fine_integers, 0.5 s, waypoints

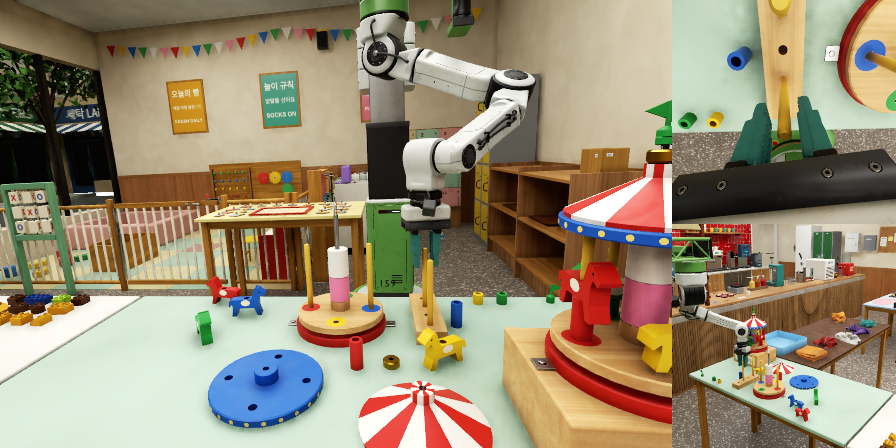R 697 79 139, -1 -1 -100, 18 -98 0, 30. Base. Camera 1475 7 382, -97 -15 -20, -15 99 -5
69727,7871,13914,31247,2804,-146,2977,0,0,0

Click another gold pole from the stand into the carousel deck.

69702,7912,13166,31257,2793,-91,0,-2,-1,2
